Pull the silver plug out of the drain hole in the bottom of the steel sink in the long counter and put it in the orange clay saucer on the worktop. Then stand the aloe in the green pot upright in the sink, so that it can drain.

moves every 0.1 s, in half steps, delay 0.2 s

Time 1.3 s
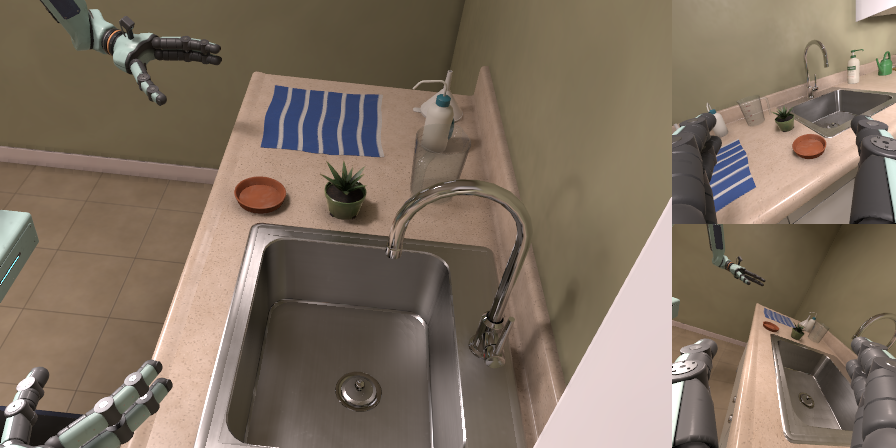C542 R438673361527507596590463478152t500408677i515590678m485590678e365598303 L432671554587507452452515414152t500592677i515409678m485409678e348593543

hold
L506504492t500496500i500504500m500504500
L516510478501500502500t500493500i500508500m500508500
L531518459504498505500t500490500i500510500m500510500
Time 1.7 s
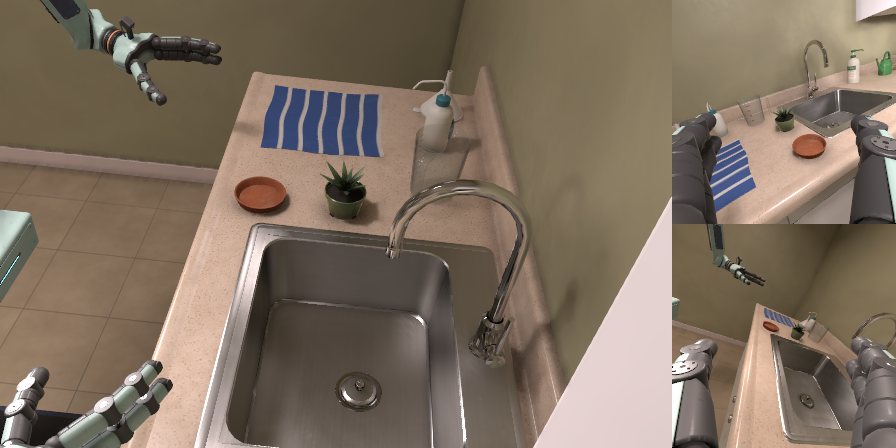C542 R438673362527507596590463478152t500408677i515590678m485590678e365598303 L432671554587507452452515414152t500592677i515409678m485409678e348593543

L543524443505498509500t500490500i500510500m500510500
L554528429505498511500t500491500i500510500m500510500
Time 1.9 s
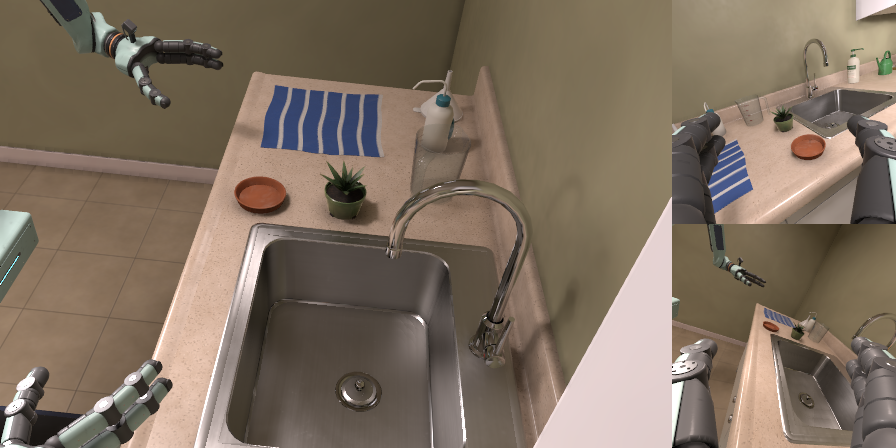C542 R438673362527507596590463478152t500408677i515590678m485590678e365598303 L435672551587508452452515414148t500586677i515416678m485416678e348593543

L560532421508498512500t500493500i500510500m500510500
L562536416508498512500t500494500i500510500m500510500
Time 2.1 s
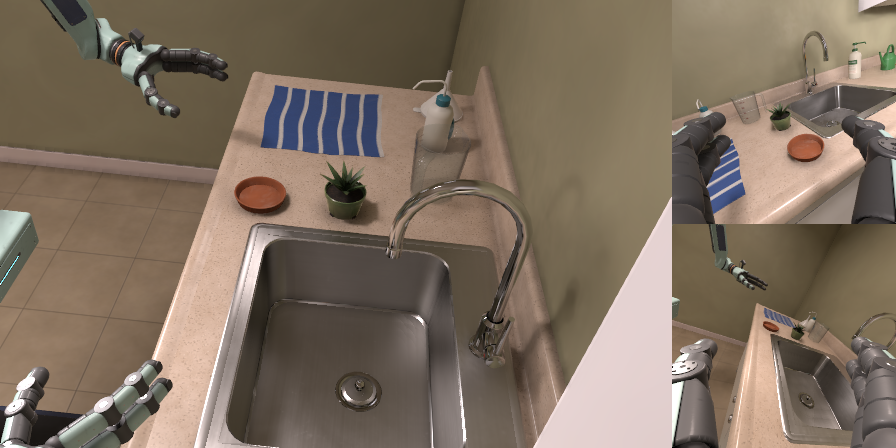C542 R438673361527507596590463478152t500408677i515590678m485590678e365598303 L440675544587511453452515414134t500579677i515423678m485423678e350592541

L564536416508496514500t500494500i500511500m500511500
L564536416511496515500t500493500i500511500m500511500
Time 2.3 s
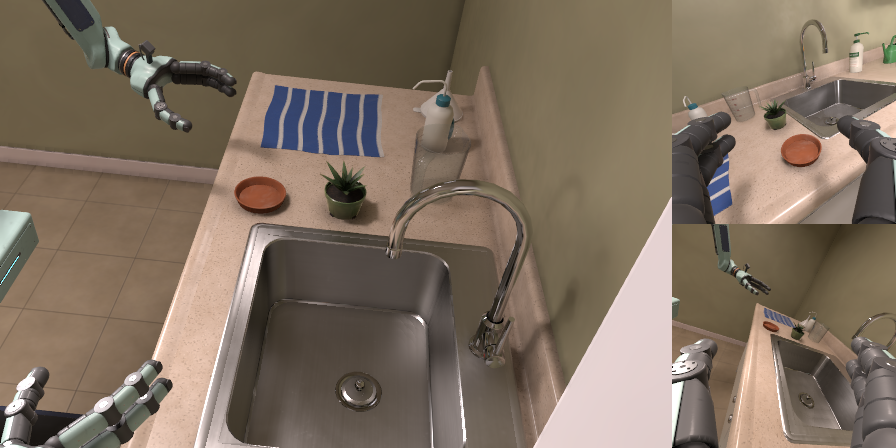C542 R438673362527507596590463478152t500408677i515590678m485590678e365598303 L446679536587516454452516414124t500575677i515429678m485429678e352590540

L564534416512496517500t500493500i500511500m500511500
L562536414512496517500t500492500i500511500m500511500
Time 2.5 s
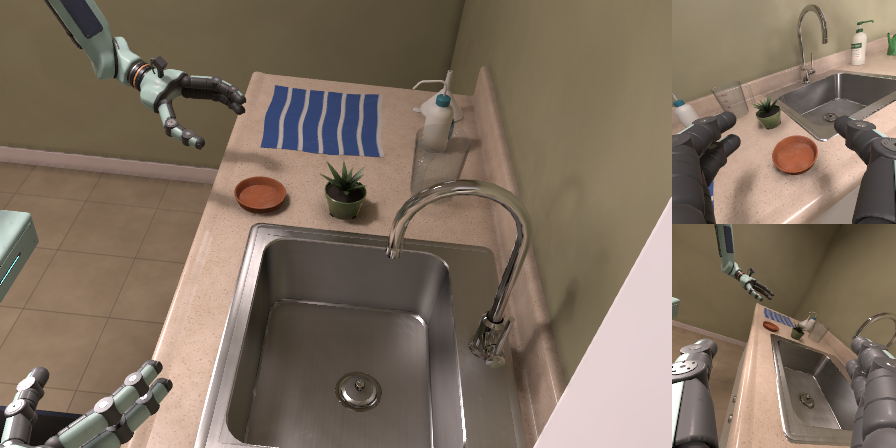C542 R438673362527507596590463477152t500408677i515590678m485590678e365598303 L453683527587522456452516414113t500571677i515436678m485436678e355590538

L564536416512496517500t500492500i500511500m500511500
L564536416512496517500t500491500i500511500m500511500
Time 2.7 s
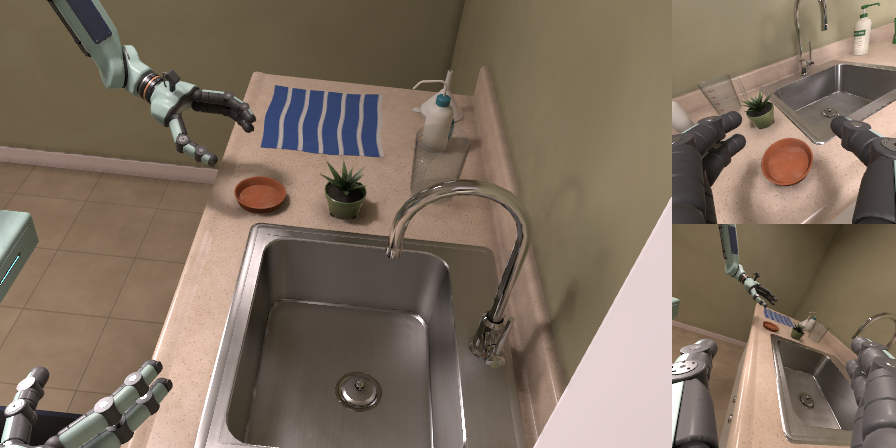C542 R438673362527507596590463477152t500408677i515590678m485590678e365598303 L460687518586528457452516414102t500567677i515442678m485442678e359589536

L564536416512496519500t500491500i500512500m500512500
L562536414512496519500t500491500i500512500m500512500
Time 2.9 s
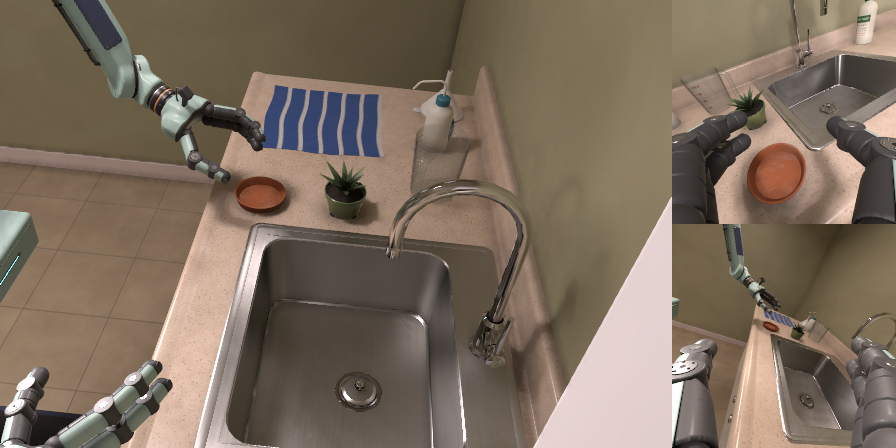C542 R438673362527507596590463477152t500408677i515590678m485590678e365598303 L465690511585533459452517414093t500563677i515447678m485447678e363590535

L560536417512496517500t500491500i500512500m500512500
L558534422512496517500t500491500i500511500m500511500
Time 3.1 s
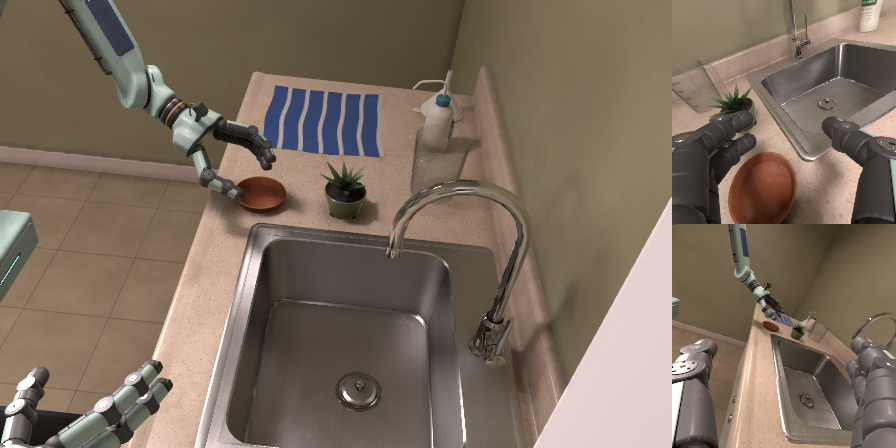C542 R438673362527507596590463477152t500408677i515590678m485590678e365598303 L474695500582542462452517414077t500556677i515456678m485456678e368590533

L553532427509496516500t500490500i500511500m500511500e562510462
L550530431508496514500t500490500i500506500m500506500e561510454
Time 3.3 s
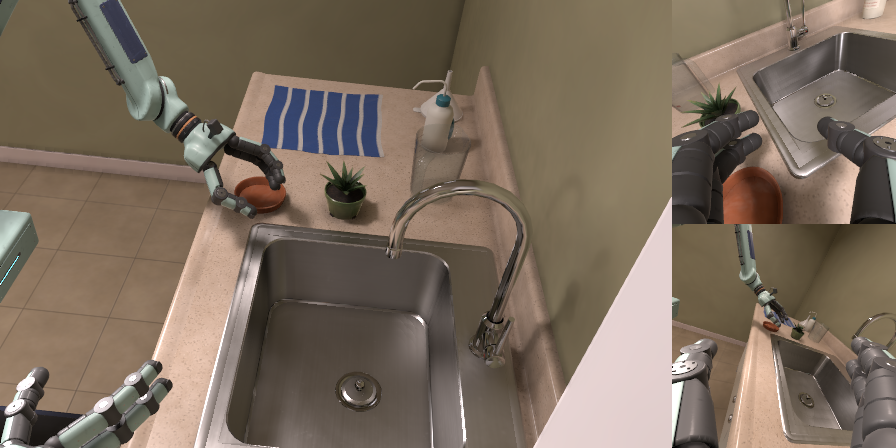C542 R438673361527507596590463477152t500408677i515590678m485590678e365598303 L480700492580549465452517414065t500550677i515463678m485463678e375592530

L549532433510496514500t500489500i500505500m500505500e564508443
L549530433510496514500t500489500i500502500
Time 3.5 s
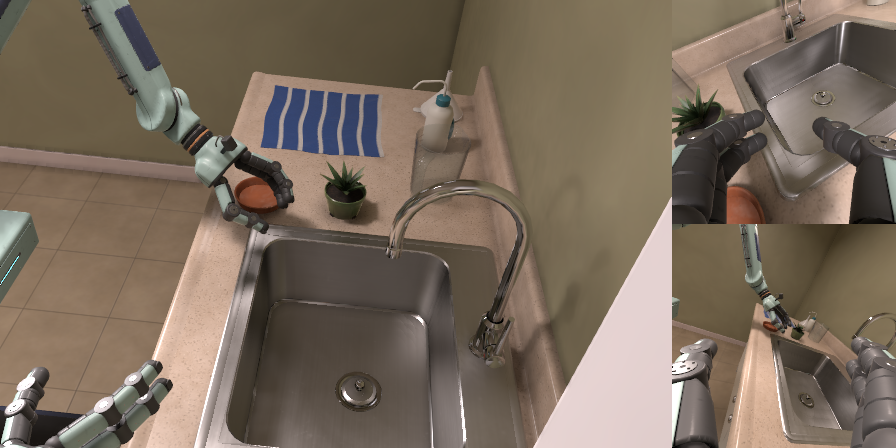C542 R438673362527507596590463477152t500408677i515590678m485590678e365598303 L484702486578553466451517414055t500546677i515468678m485468678e382593526

L545528436508496512500t500498499
L539526444507496510500t500492497i500506498m500506498
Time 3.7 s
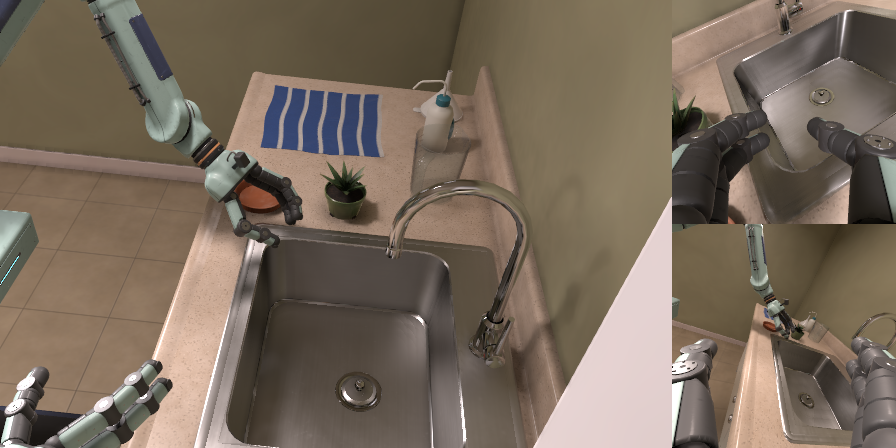C542 R438673362527507596590463477152t500408677i515590678m485590678e365598303 L490707477575559470451518414043t500538677i515472678m485472678e388594521

L535526450507496510500t500498500i500501500m500500499
L535526450507498510500t500496500i500499500m500499500
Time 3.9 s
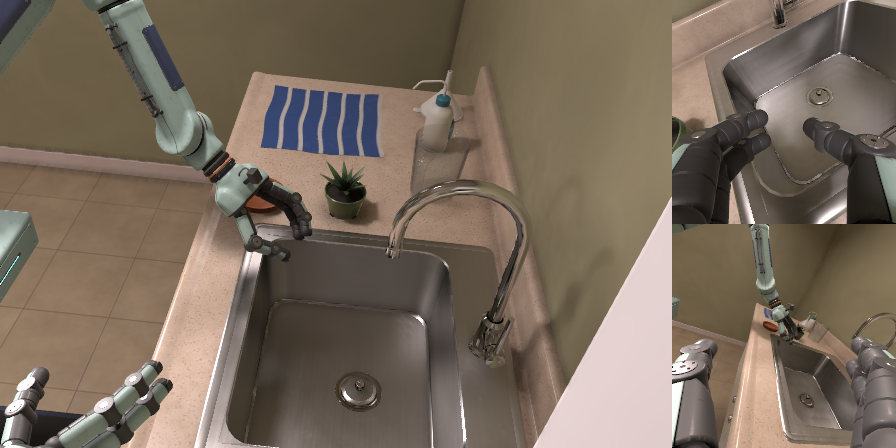C542 R438673361527507596590463477152t500408677i515590678m485590678e365598303 L495710470572563472452518414040t500535677i515472678m485473678e395595513

L538528447507498510500t500499500i500499500m500499500
L541530444507496508500t500491498i500506498m500506499
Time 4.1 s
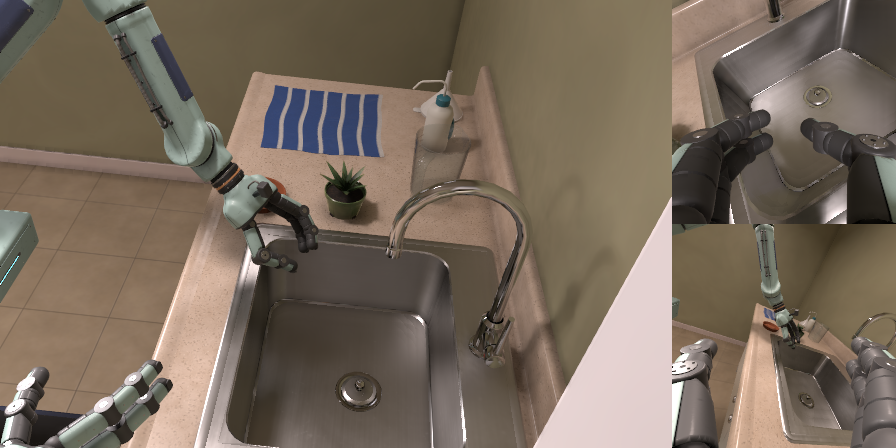C542 R438673362527507596590463477152t500408677i515590678m485590678e365598303 L499713465570566474452518414034t500531676i515475678m485475677e400595506

L543534437507496508500t500499500i500499500m500499500
L549542429507498510500m500497501
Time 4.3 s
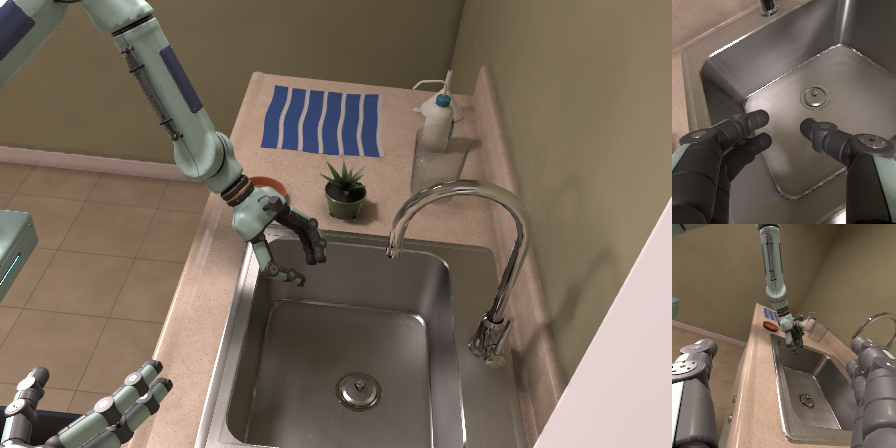C542 R438673362527507596590463477152t500408677i515590678m485590678e365598303 L503716459568570476452518414034t500530676i515474678m485474677e404597497

L554550423508498512500t500503501m500496501
L558556422508496512500t500501501
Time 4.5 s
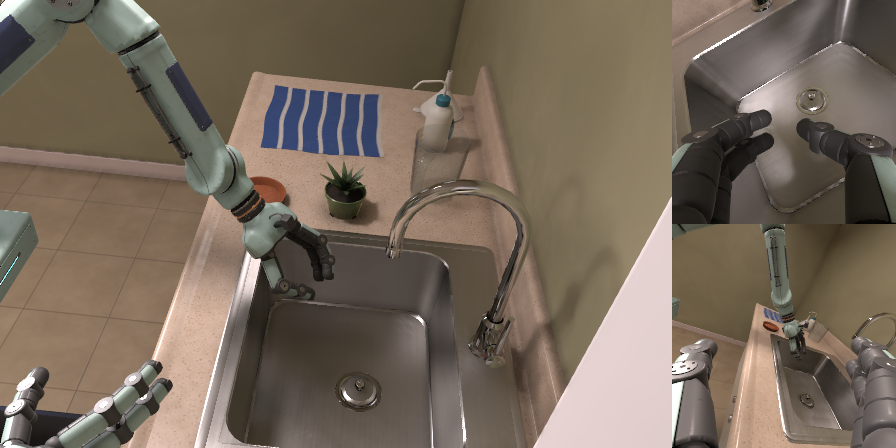C542 R438673361527507596590463477152t500408677i515590678m485590678e365598303 L508720452566572479452518414029t500527675i515475677m485476677e408599486

L556560422507496510500
L553566427
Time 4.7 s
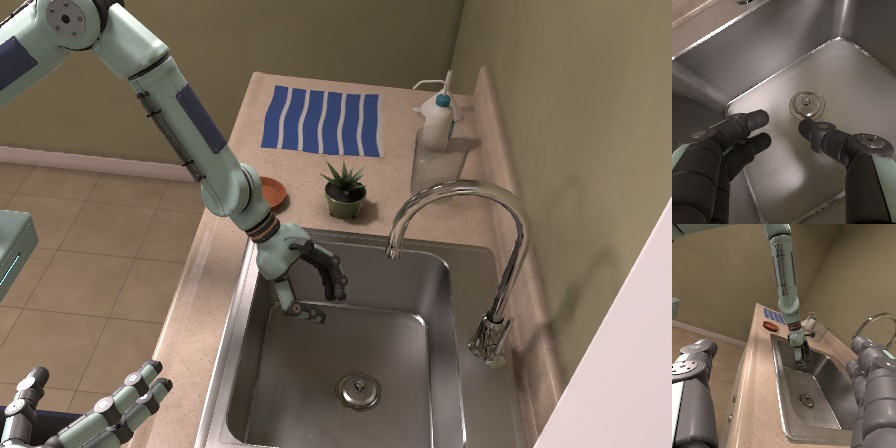C542 R438673362527507596590463477152t500408677i515590678m485590678e365598303 L514726444562576481451518415033t500529676i515473678m485473678e413604475

L550570437502500501500
L544568453
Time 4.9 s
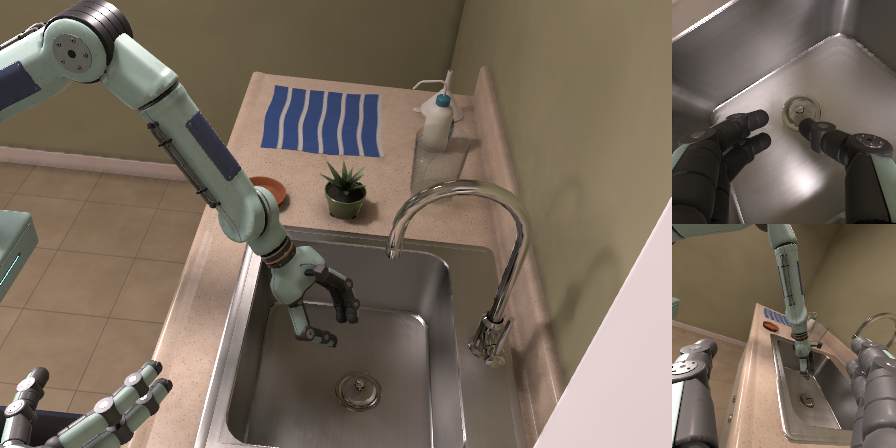C542 R438673361527507596590463477152t500408677i515590678m485590678e365598303 L519732436559579483452519414034t500529677i515473678m485473678e418611465

L536562466
L526548482
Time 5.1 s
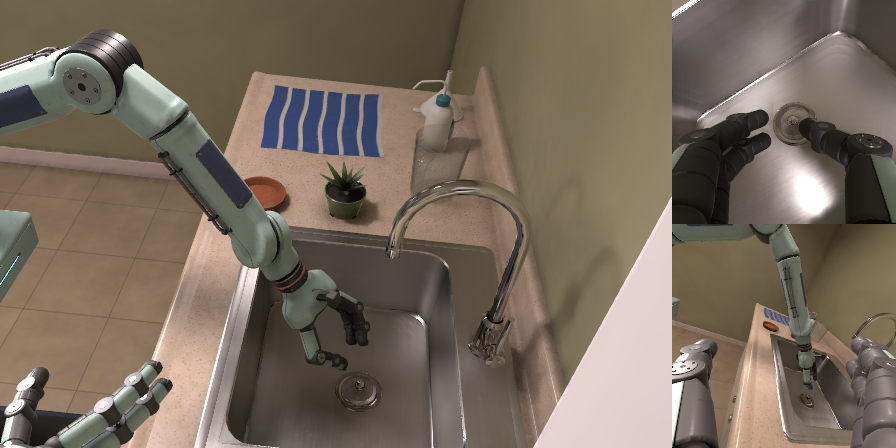C542 R438673361527507596590463477152t500408677i515590678m485590678e365598303 L525740429559579484451519415034t500529677i515473678m485473678e422620458

L517534493e515536500
L508516500e508518506
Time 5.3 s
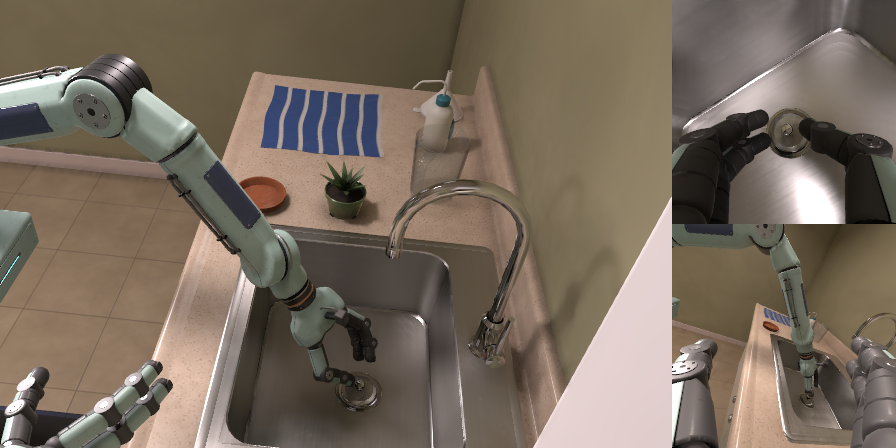C542 R438673361527507596590463477152t500408677i515590678m485590678e365598303 L528746426559579484451519415034t500529677i515473678m485473678e425628455

Le503506503
hold
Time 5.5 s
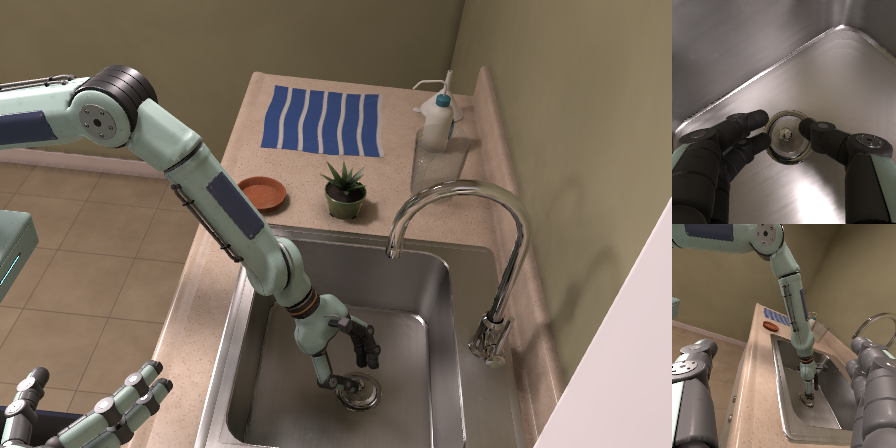C542 R438673361527507596590463477152t500408677i515590678m485590678e365598303 L530749426559579484451519415034t500529677i515473678m485473678e427632455

hold
L502514501
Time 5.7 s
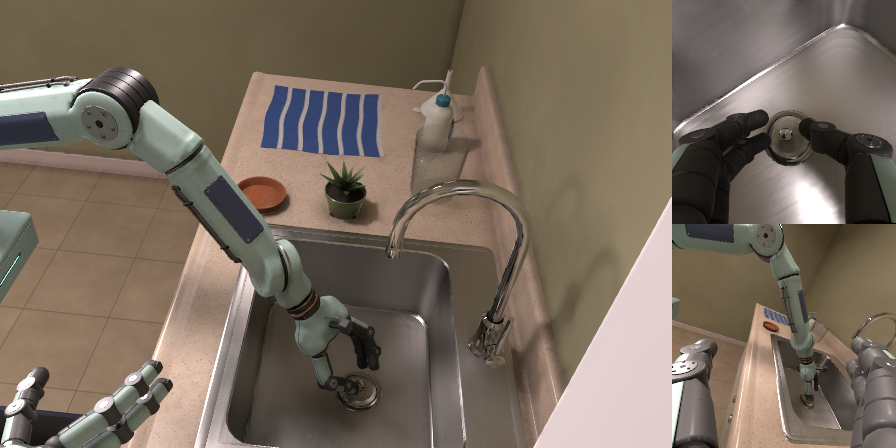C542 R438673362527507596590463478152t500408677i515590678m485590678e365598303 L530749426559579484452519415034t500529677i515473678m485473678e427633455

L509526502
L509532502
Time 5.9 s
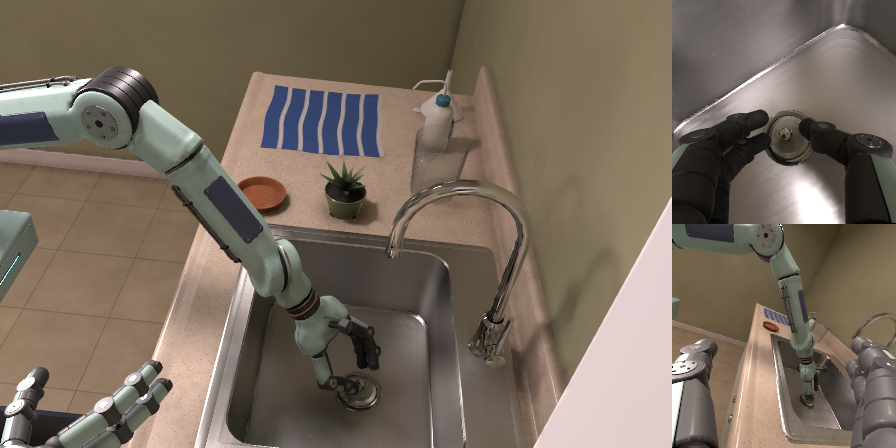C542 R438673361527507596590463478152t500408677i515590678m485590678e365598303 L530749426559579484452519415034t500529677i515473678m485473678e427633455

L504530501t500498500i500501500m500501500
L502524499t500495500i500505500m500505500
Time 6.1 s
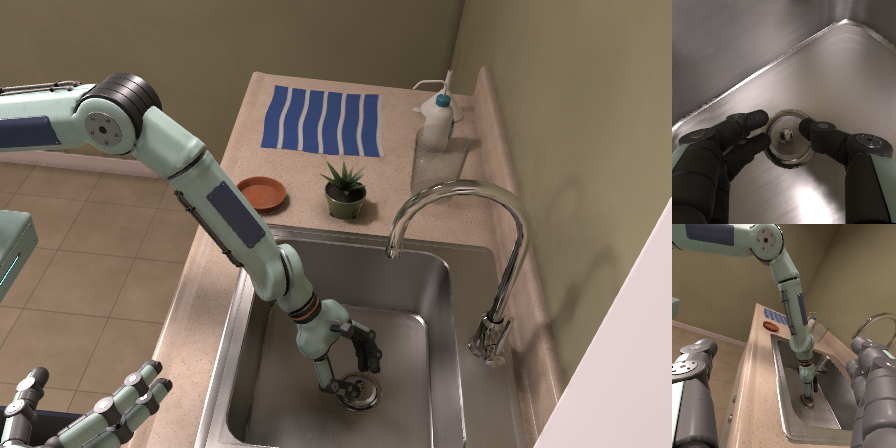C542 R438673361527507596590463478152t500408677i515590678m485590678e365598303 L531753426559579484452519415034t500529677i515473678m485473678e428635455

L500520500t500491500i500508500m500508500
L502510501t500490500i500510500m500511500
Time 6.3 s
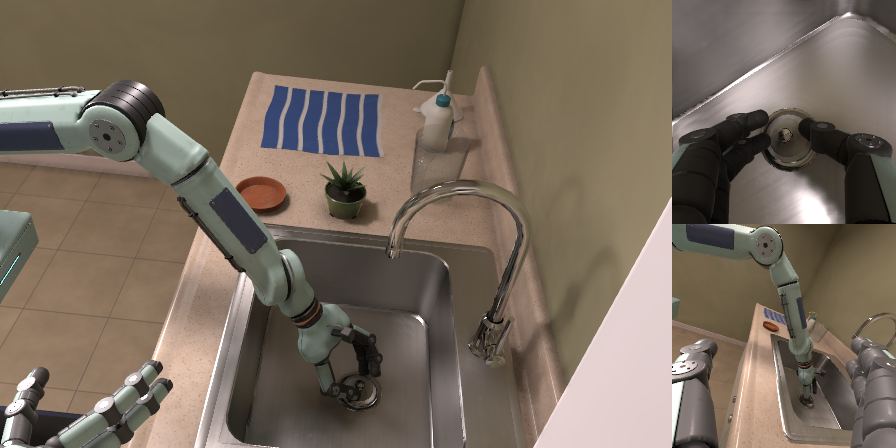C542 R438673361527507596590463478152t500408677i515590678m485590678e365598303 L531756426559579484451519415032t500528677i515473678m485473678e429638455

Lt500496499i500502500m500502500
Lt500487494i500509496m500510496
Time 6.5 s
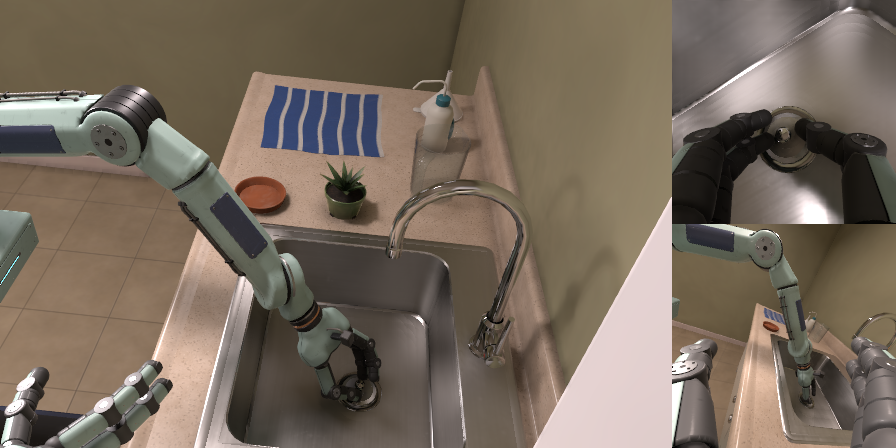C542 R438673361527507596590463478152t500408677i515590678m485590678e365598303 L531758426559579484452519415022t500522677i515478678m485478678e429640454

Lt500476487i500518492m500519491
Lt500476489m500520492
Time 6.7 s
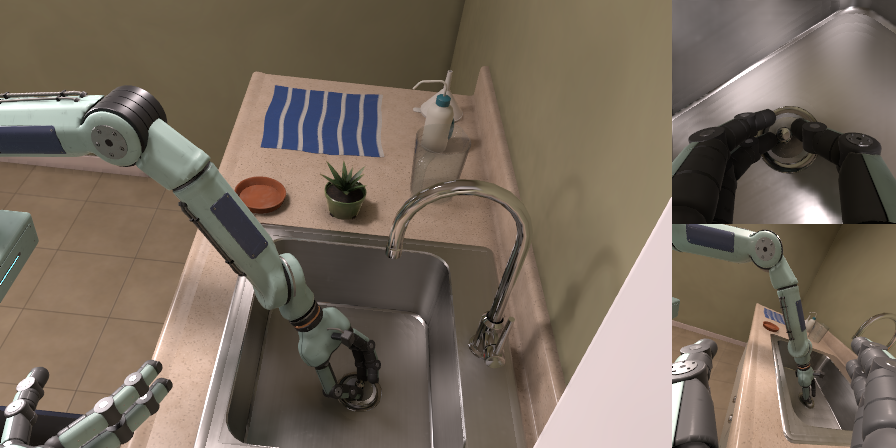C542 R438673361527507596590463478152t500408677i515590678m485590678e365598303 L532757426559579484452519415016t500519676i515481678m485481678e430640454

Lt500483493i500508498m500517494
Lt500483493i500502500m500520493
